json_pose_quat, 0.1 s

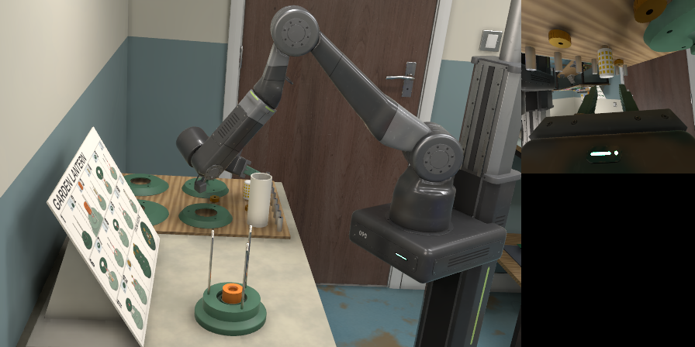R 311 -383 912, -86 -19 -47, 21 -98 0, 40. Base. Camera 1223 917 1478, -56 -76 -34, -82 56 9
{"arm": {"position": [0.311, -0.383, 0.912], "rotation": [0.055, 0.852, 0.090, -0.513], "gripper": 0.040}, "base": [0.000, 0.000, 0.000]}

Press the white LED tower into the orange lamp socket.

{"arm": {"position": [0.310, -0.382, 0.912], "rotation": [0.042, 0.866, 0.075, -0.492]}}
